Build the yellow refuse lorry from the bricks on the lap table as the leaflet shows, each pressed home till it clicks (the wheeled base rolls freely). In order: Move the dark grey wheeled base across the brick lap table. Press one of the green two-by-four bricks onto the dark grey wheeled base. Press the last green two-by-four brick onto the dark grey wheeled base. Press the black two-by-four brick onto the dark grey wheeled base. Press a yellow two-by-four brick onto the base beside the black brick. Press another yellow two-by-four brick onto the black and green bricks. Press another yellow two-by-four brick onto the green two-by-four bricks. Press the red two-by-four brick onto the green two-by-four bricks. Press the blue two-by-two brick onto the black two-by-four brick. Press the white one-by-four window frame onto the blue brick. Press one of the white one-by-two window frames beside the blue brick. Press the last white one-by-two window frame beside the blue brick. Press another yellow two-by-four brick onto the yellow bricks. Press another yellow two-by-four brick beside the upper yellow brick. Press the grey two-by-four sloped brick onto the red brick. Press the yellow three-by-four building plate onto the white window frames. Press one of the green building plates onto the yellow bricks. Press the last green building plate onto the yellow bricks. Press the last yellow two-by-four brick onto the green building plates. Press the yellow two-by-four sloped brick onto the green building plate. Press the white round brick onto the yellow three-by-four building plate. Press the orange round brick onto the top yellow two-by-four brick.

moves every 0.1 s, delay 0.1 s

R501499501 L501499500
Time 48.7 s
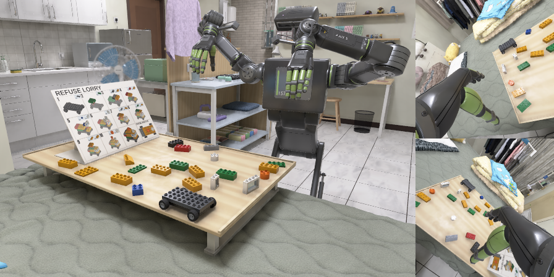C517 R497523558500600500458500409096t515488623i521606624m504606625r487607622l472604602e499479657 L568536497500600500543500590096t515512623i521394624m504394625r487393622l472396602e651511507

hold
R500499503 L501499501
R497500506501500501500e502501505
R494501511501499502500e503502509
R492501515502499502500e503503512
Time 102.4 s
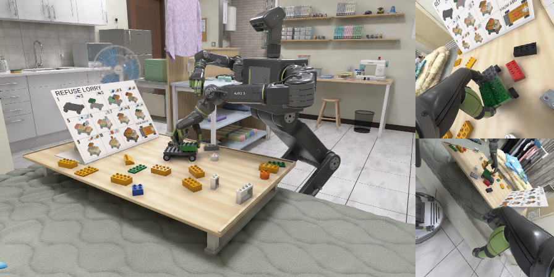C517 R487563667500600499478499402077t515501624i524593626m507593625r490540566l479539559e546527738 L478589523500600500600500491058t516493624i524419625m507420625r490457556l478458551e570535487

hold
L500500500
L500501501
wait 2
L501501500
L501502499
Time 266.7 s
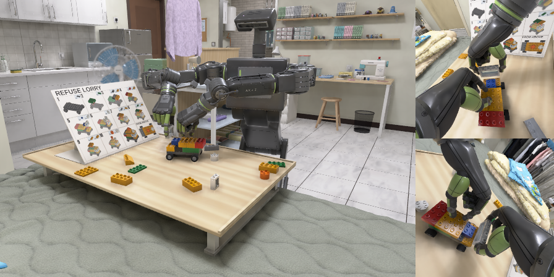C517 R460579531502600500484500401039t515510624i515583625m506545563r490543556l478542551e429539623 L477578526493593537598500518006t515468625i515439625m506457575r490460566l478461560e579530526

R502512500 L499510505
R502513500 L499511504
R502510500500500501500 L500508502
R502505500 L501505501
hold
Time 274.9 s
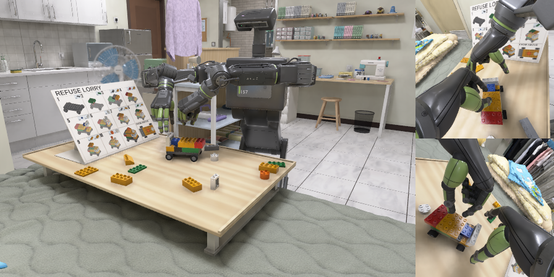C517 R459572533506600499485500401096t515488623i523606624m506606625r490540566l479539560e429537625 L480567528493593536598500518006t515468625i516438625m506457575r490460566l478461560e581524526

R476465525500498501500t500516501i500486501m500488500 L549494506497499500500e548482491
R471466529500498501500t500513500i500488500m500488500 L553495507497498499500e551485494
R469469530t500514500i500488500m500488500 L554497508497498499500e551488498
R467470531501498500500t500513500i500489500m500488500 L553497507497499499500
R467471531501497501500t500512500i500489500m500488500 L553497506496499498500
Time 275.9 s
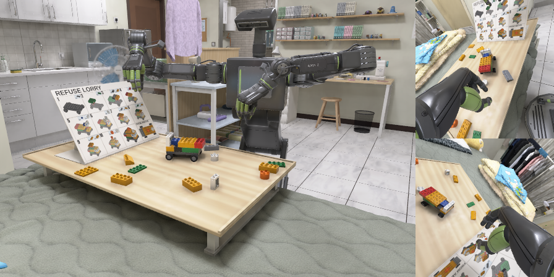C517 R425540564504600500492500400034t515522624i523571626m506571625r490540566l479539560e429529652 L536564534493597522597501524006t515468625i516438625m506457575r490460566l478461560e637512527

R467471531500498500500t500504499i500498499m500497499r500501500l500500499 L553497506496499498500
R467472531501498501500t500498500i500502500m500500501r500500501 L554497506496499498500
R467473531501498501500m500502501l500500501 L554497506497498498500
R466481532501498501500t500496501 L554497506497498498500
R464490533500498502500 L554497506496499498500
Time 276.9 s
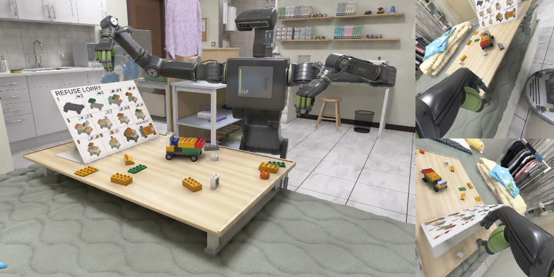C517 R385524601502600499501499400032t515523624i523570625m506570625r490540566l479539560e429525651 L595562540496600507595501531006t515468625i516438625m506457575r490460566l478461560e684531571

R480534517 L554498505497499497500
R489544509 L551499505497499498500
R495549502 L547501504497499498500
R499552500500500501500 L537503503498499498500
R500553499 L526504501
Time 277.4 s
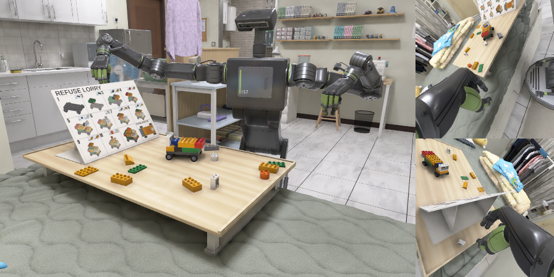C517 R377546608501600501502501400032t515523624i523570625m506570625r490540566l479539560e431529661 L621562543499600500594501534006t515468625i516438625m506457575r490460566l478461560e688547597

R499553498e508503521 L514503499e498507506
R499553498 L505501498500500499500e499504501
R499552498
R499550500
R500542499
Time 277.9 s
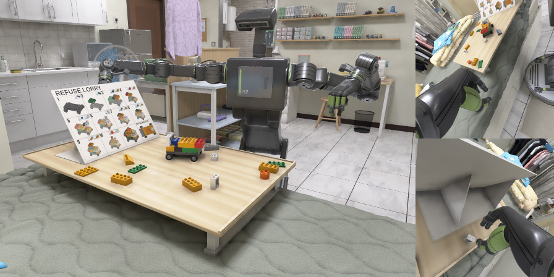C517 R376576609501600500502500400032t515523624i523570625m506570625r490540566l479539560e435530671 L626563543500600500594500534006t515468625i516438625m506457575r490460566l478461560e687550602

R501532499
R501517499
hold
hold
hold
hold
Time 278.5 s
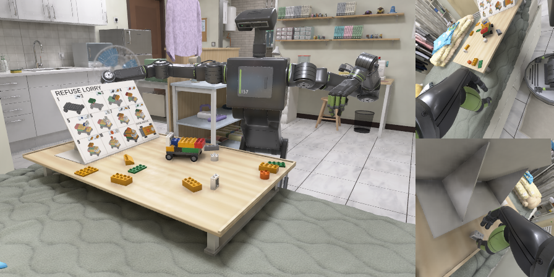C517 R377587609501600500502500400032t515523624i523570625m506570625r490540566l479539560e435530671 L626563543500600500594500534006t515468625i516438625m506457575r490460566l478461560e687550602

hold
hold
R500500498 L500501498
R499500496 L500501497
L500501497
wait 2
R499508500500500501500
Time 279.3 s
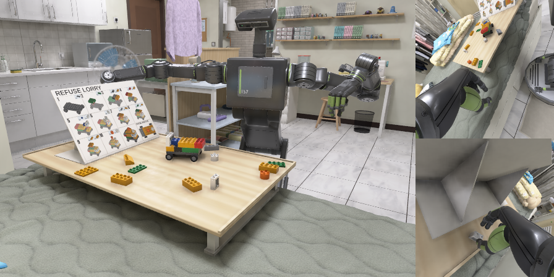C517 R376588608501600500502500400032t515523624i523570625m506570625r490540566l479539560e435530670 L626563542500600500594500534006t515468625i516438625m506457575r490460566l478461560e687550601

R498516499
R498516498
R499513499500501500500
R501507500
R501501499
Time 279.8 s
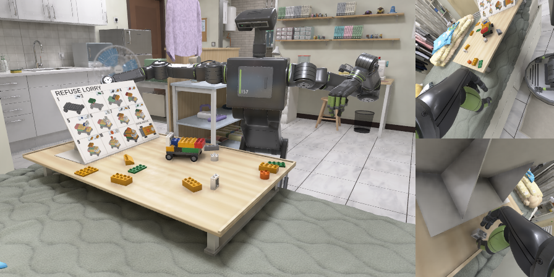C517 R375594608500600500502500400032t515523624i523570625m506570625r490540566l479539560e434531669 L626563542500600500594500534006t515468625i516438625m506457575r490460566l478461560e687550601

hold
Rt500506500i500495500m500495500
Rt500503500i500498500m500499500
Rt501513497i500495499m500494498r500500498l500500498
Rt500504500i500496500m500496500r500500499l501500500
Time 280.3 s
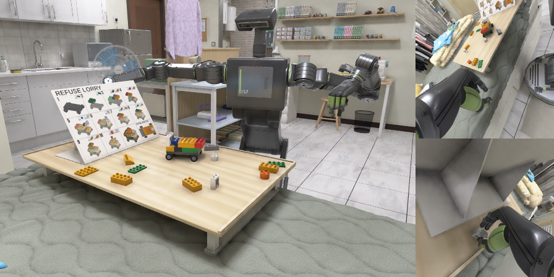C517 R375595608500600500501500400025t515527624i523567625m506568625r490540566l479539560e434531669 L626563543500600500594500534006t515468625i516438625m506457575r490460566l478461560e687550601

Rl500500501
Rt499499501i500497500m500497501r500500501l500500501
Rt499502500i500496500m500496500
Rt500503500
Rt501510497i499496499m500496498r500500499l500500499
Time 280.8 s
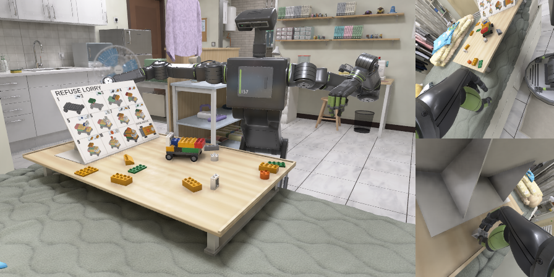C517 R375595608500600500501500400014t515532624i524561625m506561625r490540566l478539560e434531669 L626563543500600500594500534006t515468625i516438625m506457575r490460566l478461560e687550601

Rt502522492i498491496m499491495r500500497l501500497
Rt503529487i498487494m499487493
Rt503527488r500500497l501501497
Rt503528488i498485495m500486494r500500497
Rr500500497l500500498
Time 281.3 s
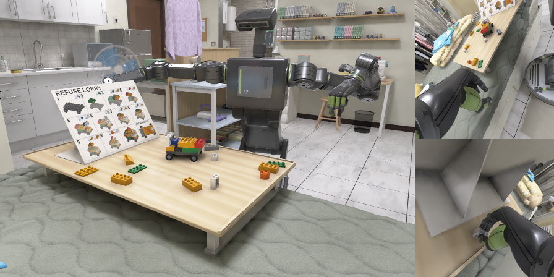C517 R375595608500600500501500400010t515535623i523560624m506560624r490540562l479540556e434531669 L626563543500600500594500534006t515468625i516438625m506457575r490460566l478461560e687550601

Rt503527488i498486495m499487494r500500497l500500498
R501498500t502522491i498488495m499489495r500500497l500500498
R502488506500501501500t502519493i499490496m499491496l500501498
R504476514500502501500t502517494i499491497r500501498l500501498
R508467524500504501500t501516494i499492497m499492497l500501498
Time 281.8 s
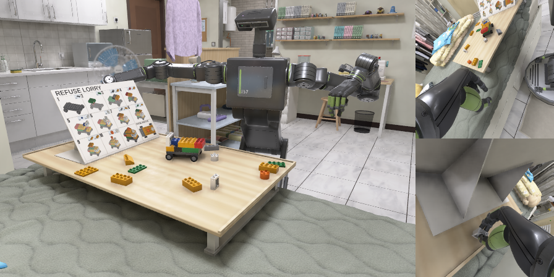C517 R376591610499600500500500400010t515535623i523560625m507560624r490540558l479541553e435530670 L626563542500600500594500534006t515468625i516438625m506457575r490460566l478461560e687550601

R512463532500506501500t501515494m499493497
R514462536500507501500t501515495r499501499l500501499
R516462535500508501500m500492497
R518462532500509502500t502519493i498490497m500491496r500501499e529492533
R520461530500509502500t502520493r500502499
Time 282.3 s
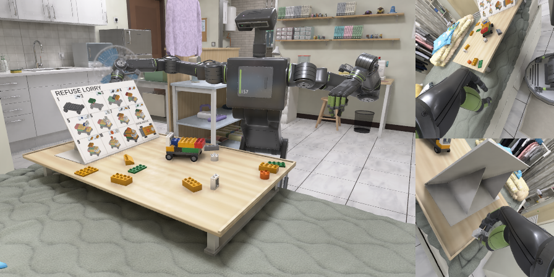C517 R383571628496600500487499401011t515534624i523560625m506560625r490542557l478542551e447525688 L626563543500600500594500534006t515468625i516438625m506457575r490460566l478461560e687550601

R523459525500509501500t502521492m499490495
R526457520501510501500t502520493m499490496
R528456512501511502500t502519493
R530455504500511502500t502518494m500491497
R531456496500510502500t501517494
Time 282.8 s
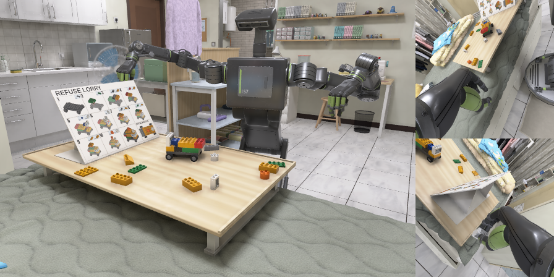C517 R397548640492600501468498405010t515535624i523560625m506560625r490543556l478542551e464518702 L626563543500600500594500534006t515468625i516438625m506457575r490460566l478461560e687550601

R531458489501510502500t501516495i499491497m500492497e515489506
R533462480501510501500t501515495i500492497m500493497e503501502
R533468474501510501500t501513496i500493498e494505498
R533478468501510501500t501512496i499494498m499494497e492498495
R532489464500510501500t501511496i499495498e488496492
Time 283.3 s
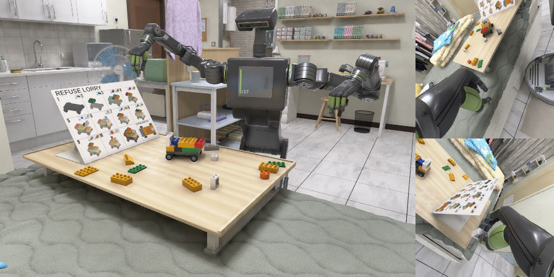C517 R415528630488599505451498413011t515534624i524559625m507560625r490543556l478542551e469514704 L626563542500600500594500534006t515468625i516438625m506457575r490460566l478461560e687550601

R527507466500508501500t501510497m500495498e489499493
R519522473500505501500
R510526485500503500500t501515495i499493498m500493497
R503522495t501517495
R500513499m499492497
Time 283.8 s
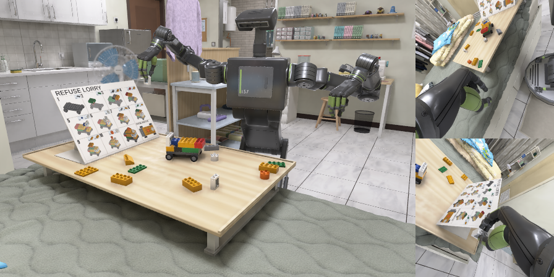C517 R426535617487599507442498419011t515534624i524559625m507560625r490543556l478542551e465512702 L626563542500600500594500534006t515468625i516438625m506457575r490460566l478461560e687550601

Rt501516495
Rt501514496m499493497
Rt501511496i499494498m500494497
Rt501510497m500495498
Rt501509497i499495499
